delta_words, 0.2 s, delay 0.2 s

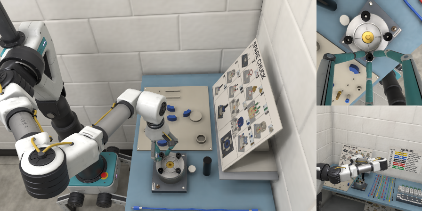R -80 986 588, 1 100 0, -99 1 -12, 24, tips 0 -18 200, 15 9 199, -16 9 199. Base. Camera 1073, -7 76 64, 100 9 0

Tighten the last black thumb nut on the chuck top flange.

R up 1 ccw 46 close 1t500500500i500500500m500500500 B500500500
